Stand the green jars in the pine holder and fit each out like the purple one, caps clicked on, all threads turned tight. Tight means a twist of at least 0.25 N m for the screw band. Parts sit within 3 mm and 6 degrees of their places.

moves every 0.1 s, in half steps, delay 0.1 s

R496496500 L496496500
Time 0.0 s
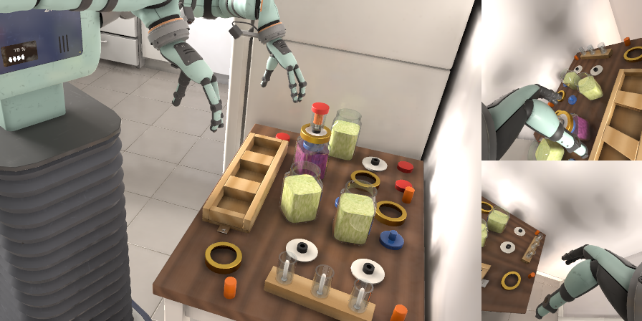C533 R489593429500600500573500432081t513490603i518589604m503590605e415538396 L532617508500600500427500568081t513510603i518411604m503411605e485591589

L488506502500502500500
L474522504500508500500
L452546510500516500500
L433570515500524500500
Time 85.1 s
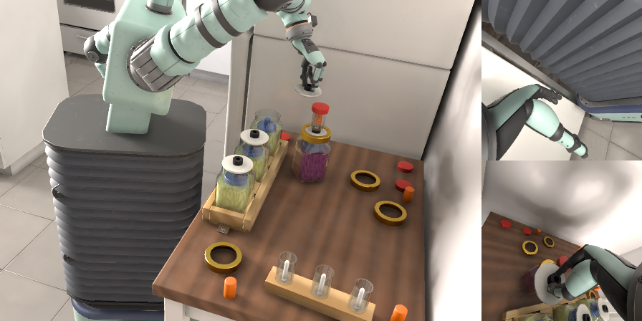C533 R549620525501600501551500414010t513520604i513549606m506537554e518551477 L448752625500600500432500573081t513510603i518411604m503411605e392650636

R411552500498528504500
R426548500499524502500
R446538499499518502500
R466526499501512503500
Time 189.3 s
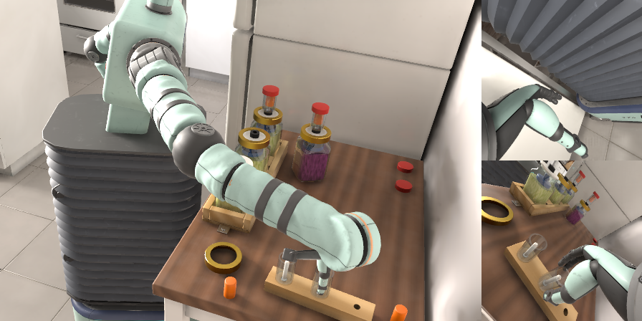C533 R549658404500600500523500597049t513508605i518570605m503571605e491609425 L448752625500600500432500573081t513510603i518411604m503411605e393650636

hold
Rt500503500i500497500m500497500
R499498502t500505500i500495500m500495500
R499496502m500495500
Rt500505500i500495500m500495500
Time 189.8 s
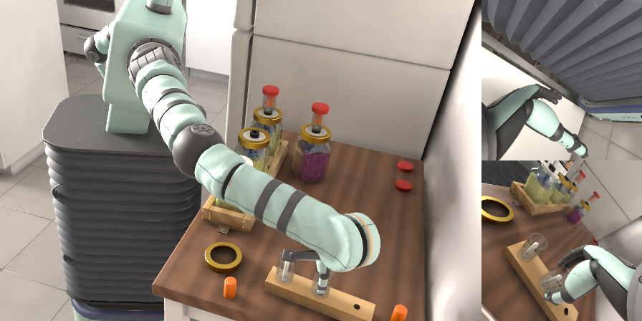C533 R549658404500600500523500597045t513510605i518568605m503568605e491609425 L448752625500600500432500573081t513510603i518411604m503411605e393650636

Rt500504500i500495500m500495500
Rt500504500i500495500m500495500
Rt500504500i500494500m500495500
Rt500504500i500495500m500495500
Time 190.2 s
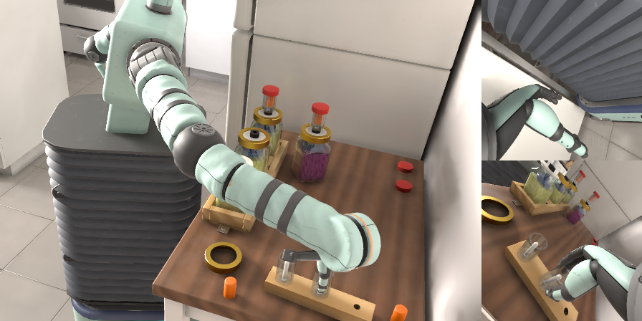C533 R549658404500600500523500597034t513515605i518562605m503562605e491609425 L448752625500600500432500573081t513510603i518411604m503411605e393650636

Rt500504500i500494500m500495500
R497492503t499500500i500499500m500494500
R497482503t500504499i500497499m500499499
R497472501t500510498i500494498m500498499
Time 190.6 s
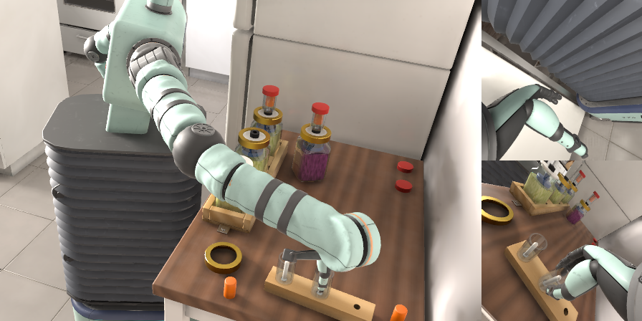C533 R549658404500600500523500597029t513516605i518559606m503558606e491609425 L448752625500600500432500573081t513510603i518411604m503411605e393650636

R499464502t501516496i499491497m500498498
R498454504t501516497m500496499
R495434507500498500500i499491498
R494420515m500495499
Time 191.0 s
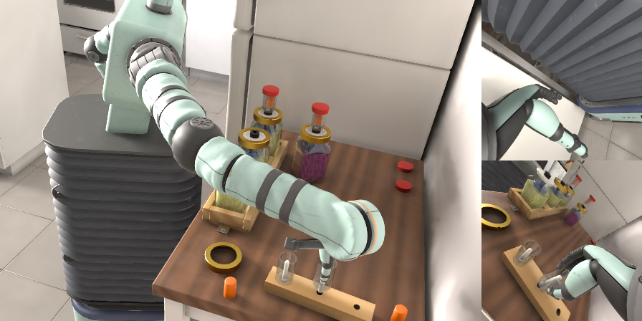C533 R549651404500600500523500597027t513518604i518558605m503558605e490605424 L448752625500600500432500573081t513510603i518411604m503411605e393650636

R482430544500492500500
R470450578500486500500
R461460603500484500500
R459466619503480499500
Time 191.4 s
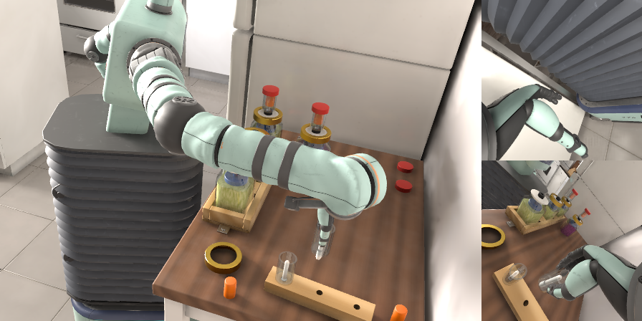C533 R546637413500600499517501599027t513518605i517558605m503558606e481594423 L448752625500600500432500573081t513510603i518411604m503411605e393650636

R459470626502480501500
R459472624502482501500
R460470622504482500500
R459470619504480500500
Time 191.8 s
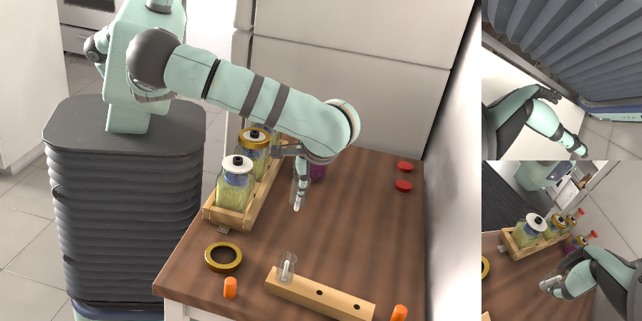C533 R538631440500600499502501600027t513518605i517558605m503558606e472569431 L448752625500600500432500573081t513510603i518411604m503411605e393650636

R458470617502480501500
R458470617502480501500
R459468619503480499500
R460470618503482499500
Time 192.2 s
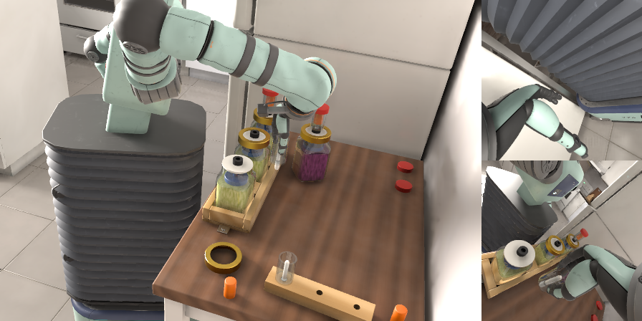C533 R529625465500600499487501599027t513518605i517558605m503558606e466559437 L448752625500600500432500573081t513510603i518411604m503411605e393650636

R463478610504482502500e503510493
R467484595504484502500e516528478
R476492568503488499500e518522484
R483500545503492499500
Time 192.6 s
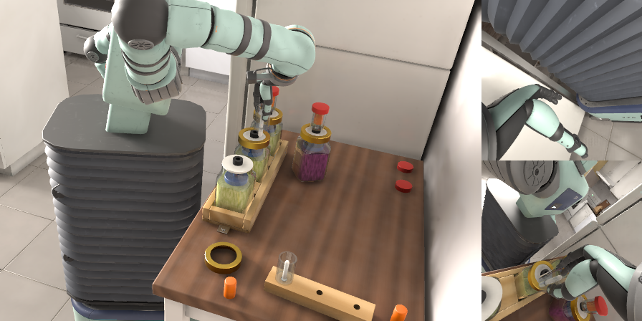C533 R521620489500600499474501597027t513518605i517558605m503558606e467559437 L448752625500600500432500573081t513510603i518411604m503411605e392650636

R492500525
hold
hold
hold
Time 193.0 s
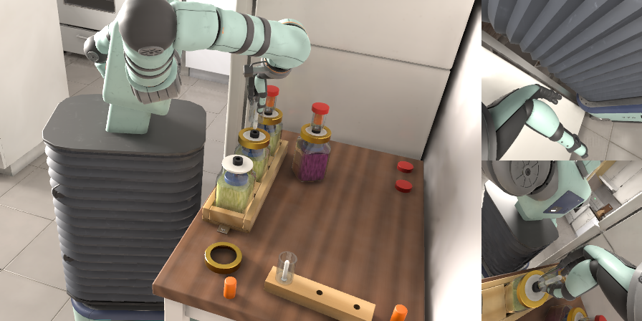C533 R519620495500600500471500596027t513518605i517558605m503558606e469560437 L448752625500600500432500573081t513510603i518411604m503411605e393650636

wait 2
R500498500
hold
R498498499
hold
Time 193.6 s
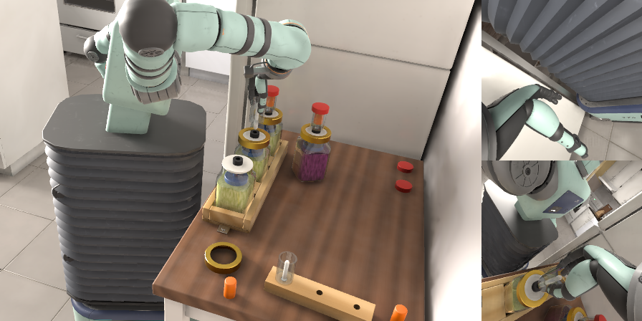C533 R519621495500600500471500596027t513518605i517558605m503558606e469560436 L448752625500600500432500573081t513510603i518411604m503411605e393650636

hold
R499500502
R498502504
R498506504
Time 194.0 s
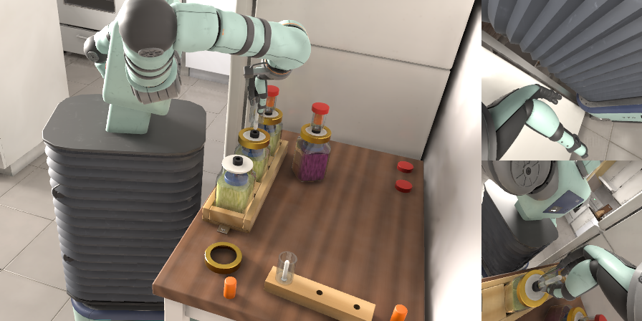C533 R519621495500600500471500596027t513518605i517558605m503558606e469561436 L448752625500600500432500573081t513510603i518411604m503411605e393650636

R499510502
R497512501
R497512501
R498506499
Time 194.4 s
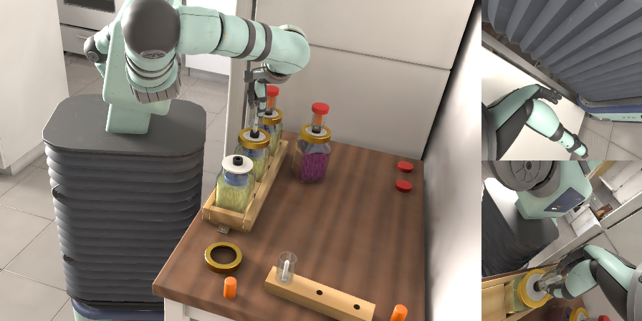C533 R519623495500600500471500596027t513518605i517558605m503558606e470561436 L448752625500600500432500573081t513510603i518411604m503411605e393650636

hold
hold
hold
R499498502
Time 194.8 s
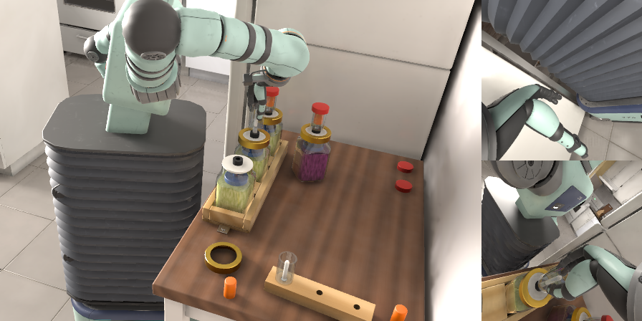C533 R519625495500600500471500596027t513518605i517558605m503558606e470561436 L448752625500600500432500573081t513510603i518411604m503411605e393650636

R499500502
R498510499
R496520498
R498514499t500514497m501494498
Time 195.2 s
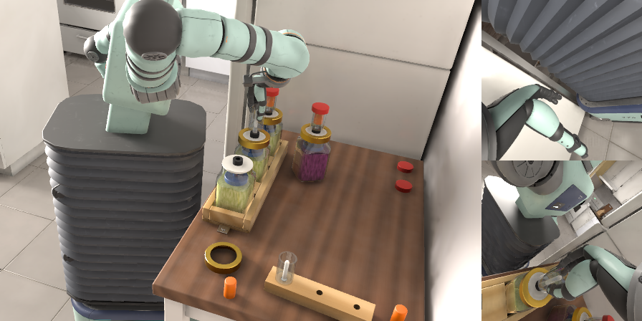C533 R519626495500600500471500596027t513518605i517558605m503558606e471562436 L448752625500600500432500573081t513510603i518411604m503411605e393650636

hold
hold
Rt500511498i500493499m500496499
R498496499t500504500i500498500m500499500
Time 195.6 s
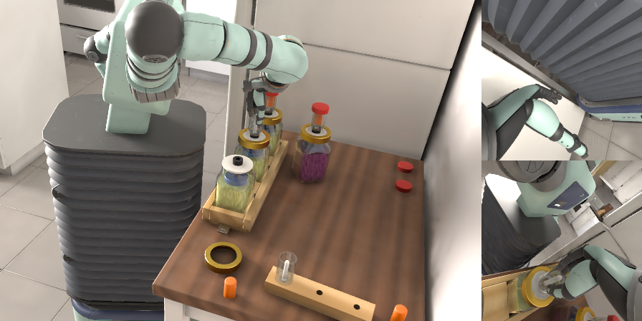C533 R519628495500600500471500596027t512518605i517558605m503558605e471562435 L448752625500600500432500573081t513510603i518411604m503411605e393650636

Rt500499500i500501500m500501500
R499496502t500499500i500501500m500501500
R499494502t500498500i500502500m500502500
R498492499t500498500i500502500m500502500
